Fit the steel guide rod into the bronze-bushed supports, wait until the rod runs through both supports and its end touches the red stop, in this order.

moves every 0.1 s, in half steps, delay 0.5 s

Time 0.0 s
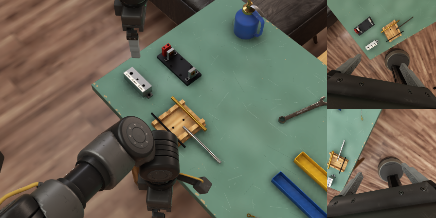C558 R491745344500600500491500400110e446658297 L477726441500600500491500400110e417644458

hold
R500502500 L500502500
R500510500e500512500 L500510500e500512500
R500522500e500524500 L500522500e500524500
R499536498e499536498 L500536500e499536498
R500544500e500542500 L500544500e500542500
R500554500e503548500 L499554498e503550503
R500556500e504550499 L499556498e502550506
R499550498e502546499 L500548500e501546502
R500542500e500544500 L500542500e500544500
R500542500e500544500 L499542498e500544500
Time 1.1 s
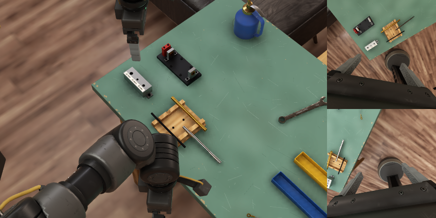C558 R491751344500600500491500400110e446664297 L477731441500600500491500400110e417651458

R500542500e500544500 L499542498e500544500
R500544500e500544500 L500544500e500544500
R500544500e500544500 L500544500e500544500
R499544498e500544500 L500544500e500544500
R499544498e500544500 L500544500e500544500
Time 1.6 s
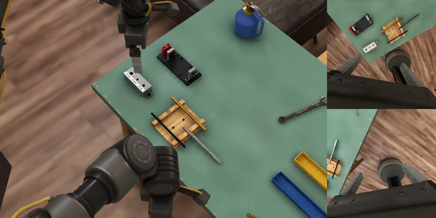C558 R491763344500600500491500400110e446676297 L477743441500600500491500400110e417663459

R500540500e499542498 L500540500e499542498
R500542500e500544500 L499540498e499542498
R500544500e500544500 L500544500e500544500
R499544498e500544500 L500544500e500544500
R500542500e500542500 L500544500e500544500
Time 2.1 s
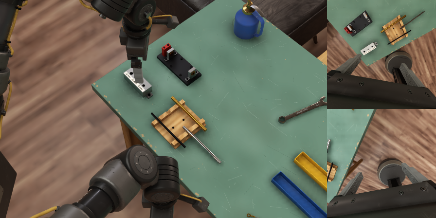C558 R491775344500600500491500400110e446687297 L477756441500600500491500400110e417674459

R500544500e500544500 L499542498e500544500
R500544500e500544500 L499542498e500544500
R499540498e499542498 L500540500e499542498
R500532500e496538501 L500532500e496538495
R500520500e496528501 L500522500e496528495
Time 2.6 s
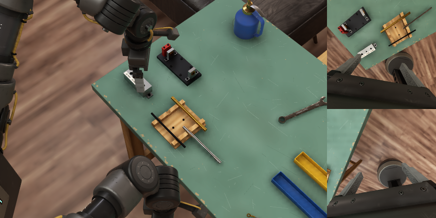C558 R491785344500600500491500400110e446698297 L477765441500600500491500400110e417684459

R500510500 Le499514498
hold
hold
hold
hold
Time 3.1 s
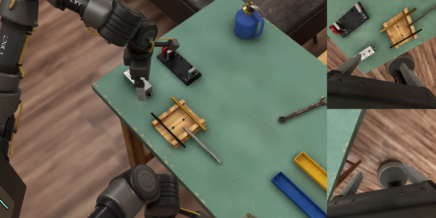C558 R491795344500600500491500400110e446708297 L477775441500600500491500400110e417694458

hold
L509500498500506500500
L519500497500512500500
L537502498500522500500
L550502497500530500500
L560502497500536500500e550506469
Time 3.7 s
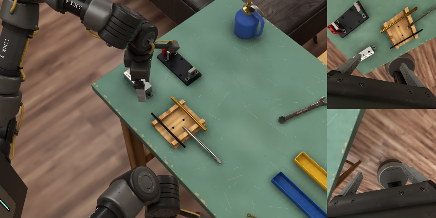C558 R491795344500600500491500400110e446708297 L477776441500600500491500400110e417694458

L561502495500536500500e552512472
L560502497502536499500e551514470
L557500499502534499500e548512470
R499500498 L546500498502528499500e539514478
L531500497500518500500e528512487
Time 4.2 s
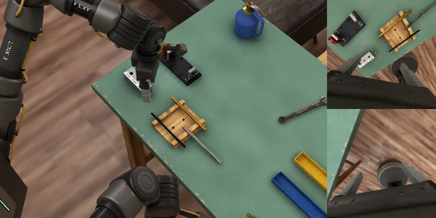C558 R491795344500600500491500400110e446708297 L485776440500600500475500403110e425694452

L514502498e513506494
hold
hold
hold
hold
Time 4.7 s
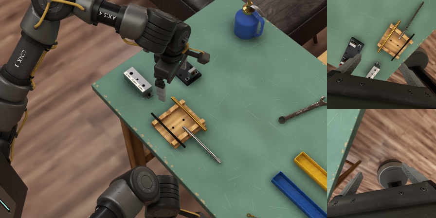C558 R491795343500600500491500400110e446708297 L499776440500600500448500415110e436697446

L510504487497504497460
L518510469495506494460
L533518443492512491460e519522505
L543526424490514488460e528532505
L552530412487518488460e534534500
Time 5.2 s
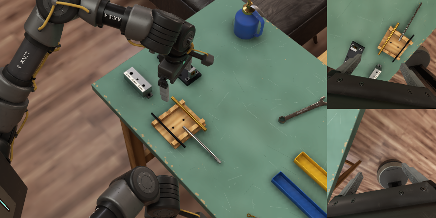C558 R491795344500600500491500400110e446708297 L500776440500600500447500415110e436697446

L550530411486518486460
L553528408487518485472
L552528409489516483500
L553532411489516483500
L550538416490514485500
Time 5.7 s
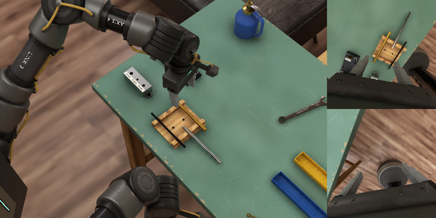C558 R491795344500600500491500400110e446708297 L507780428506600494440499420056e442703446

L541540431492508491500e540538479
L533540446496504495500e541548484
L521534466e535548492
L513526481e523534496
L505512493e510516499
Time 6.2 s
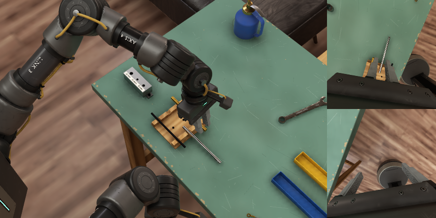C558 R491795344500600500491500400110e446708297 L520788406516597483429499430020e451709441

hold
hold
hold
hold
L505514496
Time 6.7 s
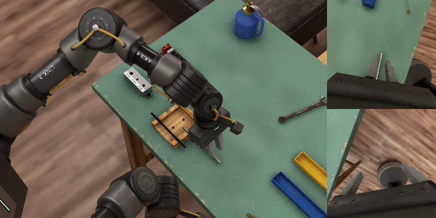C558 R491795344500600500491500400110e446708297 L526797396518596480427500431020e458718439

L506528492
L508538491e516530497
L506534492e514530501
L505528496e511526501
L505518496e508518501
L503512497e506512500
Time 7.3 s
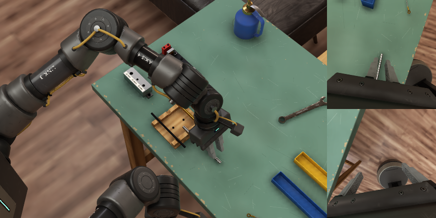C558 R491795344500600500491500400110e446708297 L527798395519596480427500432020e459720438

L502506496
L499504498
hold
hold
L500500500500500500480
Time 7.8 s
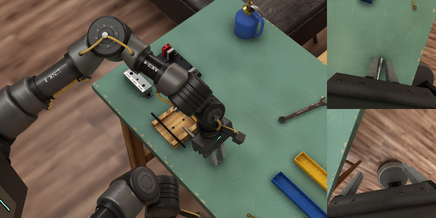C558 R491795344500600500491500400110e446708297 L528805394519596480427500432020e462725438

hold
hold
hold
hold
hold
hold
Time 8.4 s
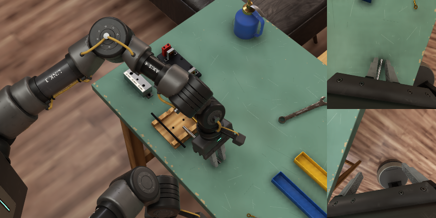C558 R491795344500600500491500400110e446708297 L528806393519596480427500432020e462726438

hold
L498490501
L497478503499500498500
L495456509497502497500
L497444518496502495500
L504448539496504495500
L512464555496504495500
L521482569496502495500
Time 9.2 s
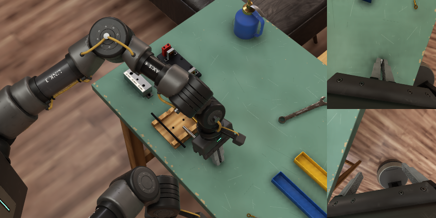C558 R491795344500600500491500400110e446708297 L528805394519596480427500432007e461725439

L525496570496502495500
L526500572498502494500
L525502570498504494500
L524506572496504493500
L524512572496502493500
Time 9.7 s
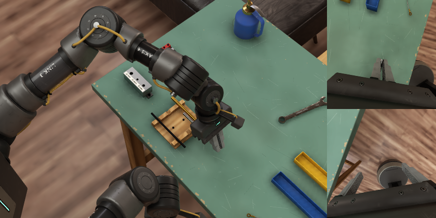C558 R491795344500600500491500400110e446708297 L529794402522595476425500434007e456721445

L521516569
L517516564
L505514553500500500500
L496510542
L490504529
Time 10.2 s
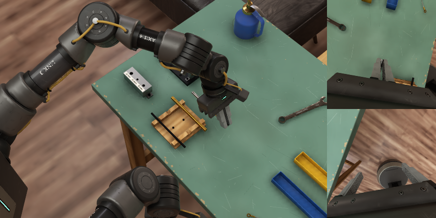C558 R491795343500600500491500400110e446708297 L535795420526592472424502436007e454724450

L490500516
L494498505
hold
hold
hold
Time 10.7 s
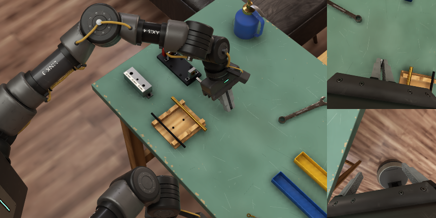C558 R491795344500600500491500400110e446708297 L537799434527592471424502435007e453727452

L498500501
L498500504
L495500507
L495498507
L494498505
L494498505
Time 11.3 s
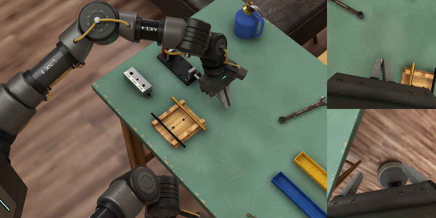C558 R491795344500600500491500400110e446708297 L537799435527592471424502435007e453727453

L492500506
L492500509
hold
hold
hold
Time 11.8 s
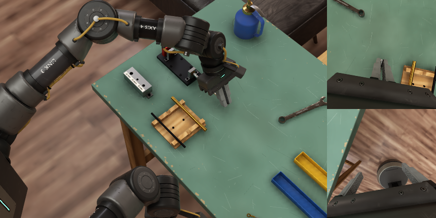C558 R491795344500600500491500400110e446708297 L536799437527592471424502436007e452727454

L498500501
L495500504
L494498508
L492498509
L492498509
L491500508500502500500
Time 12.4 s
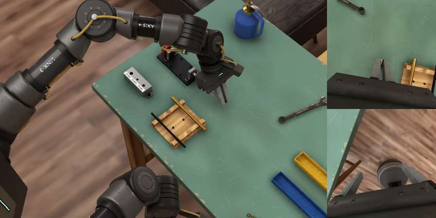C558 R491795344500600500491500400110e446708297 L535799438527592471424502435007e451727455

L492500509
L492500509
L492500509
L492500509
L492498509
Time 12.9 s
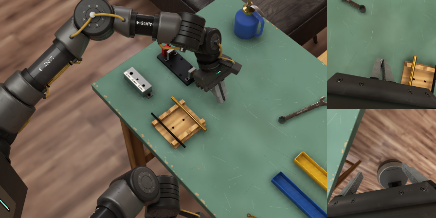C558 R491795344500600500491500400110e446708297 L533799440527592471424502436007e449727457

L492498509
L492500509
L492500509
L492500509
L492500509
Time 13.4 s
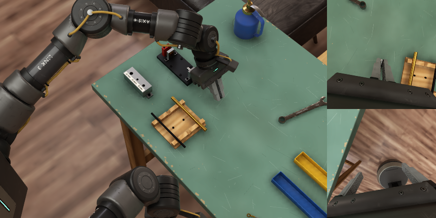C558 R491795344500600500491500400110e446708297 L531799442527592471423502436007e447726459

L491500511
L491498511e495508509
L492498509e495510509
L492500509e494504508
L492500509
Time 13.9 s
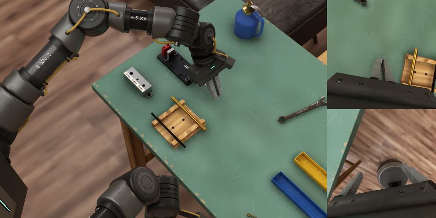C558 R491795344500600500491500400110e446708297 L529799444527592471423502436007e446726461

L492500509
L492498509
L492498509
L492498509
L492500509
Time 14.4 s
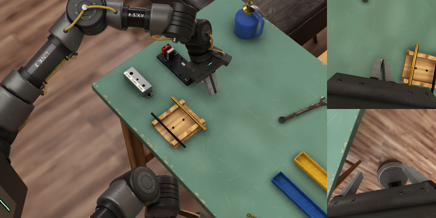C558 R491795344500600500491500400110e446708297 L527799447527592471423502436007e444727463

L492500509
L492500509
L492500509
L492500509
L492498509
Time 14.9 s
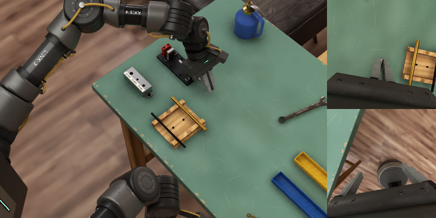C558 R491795344500600500491500400110e446708297 L525798449527592471423502436007e442727465

L492498509
L492498509
L491500511
L492500509
L492498509
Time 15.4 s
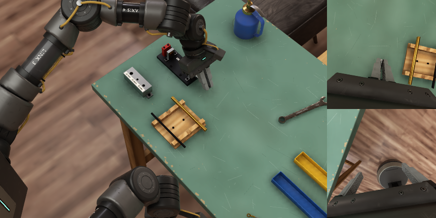C558 R491795344500600500491500400110e446708297 L523798452527592471423502436007e440727467

L492498509
L492498509
L492498509
L492498509
L492498509
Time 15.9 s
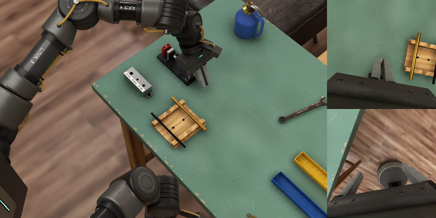C558 R491795344500600500491500400110e446708297 L521798454527592471423502436007e438728468

L491498511
L491498511
L491498511
L492498509
L492498509
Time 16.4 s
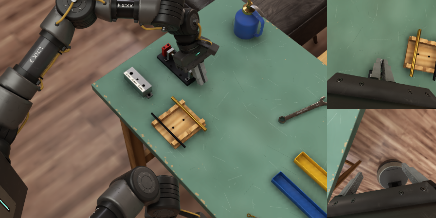C558 R491795344500600500491500400110e446708297 L519798456527592471423502436007e436728470

L492498509
L492498509
L492498509
L495498507
hold
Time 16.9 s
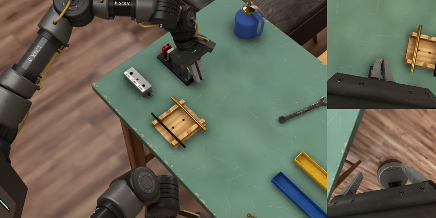C558 R491795344500600500491500400110e446708297 L517798458527592471423502436007e434728471

hold
R498498501 L498498501500500500500
L497498503
hold
L497498503
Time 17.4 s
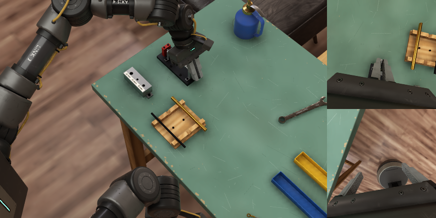C558 R491795343500600500491500400110e446708297 L516798460527592471423502436007e434728472

L497500503500500500517
hold
hold
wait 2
R500500500 L500498497
L500498497500500500531
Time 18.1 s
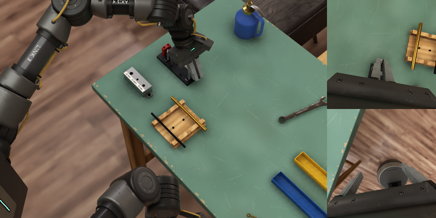C558 R491795343500600500491500400110e446708297 L516798460527592471423502436008e434728472

R499500498 L500490500
R500500500 L498478504501500502540
L501458502503500500536
L503440495502500499540
R499500498 L508426488500500500529
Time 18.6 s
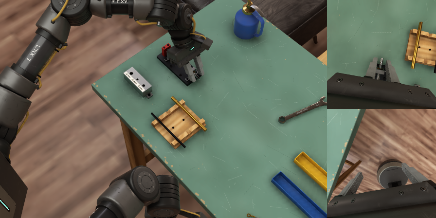C558 R491795344500600500491500400110e446708297 L516798460527592471423502436038e433728472

L515416480
L521420475
L522430474
L516456481
L506480492
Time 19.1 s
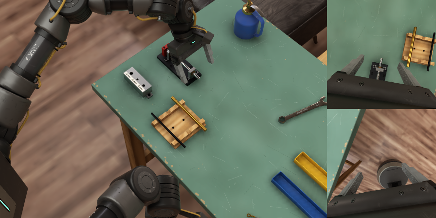C558 R491795344500600500491500400110e446708297 L517785459527592471423502436110e434722469

hold
hold
hold
hold
hold
